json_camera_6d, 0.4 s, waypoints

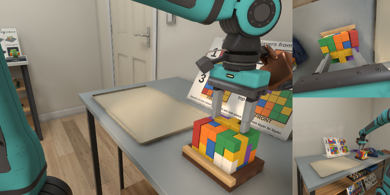R 191 51 446, 0 94 35, -52 -30 80, 65. Camera 321, 0 -94 -35
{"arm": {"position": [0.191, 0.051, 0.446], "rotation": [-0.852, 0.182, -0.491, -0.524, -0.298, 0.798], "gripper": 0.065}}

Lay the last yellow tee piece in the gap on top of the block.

{"arm": {"position": [0.191, 0.051, 0.446], "rotation": [-0.852, 0.187, -0.490, -0.524, -0.305, 0.795], "gripper": 0.080}}
